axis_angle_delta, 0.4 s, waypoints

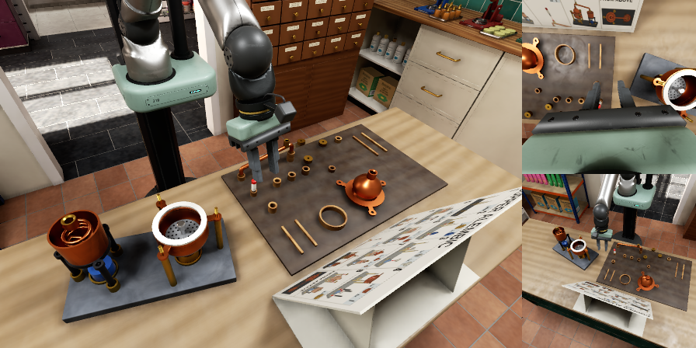R 702 56 193, 26 4 -97, 14 -99 0, 32. Base. Camera 1053 -181 588, -61 39 -69, 51 86 4

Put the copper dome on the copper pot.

position: 2.3 14.9 -2.4; rotation: 0.14 -0.87 0.47 7.6
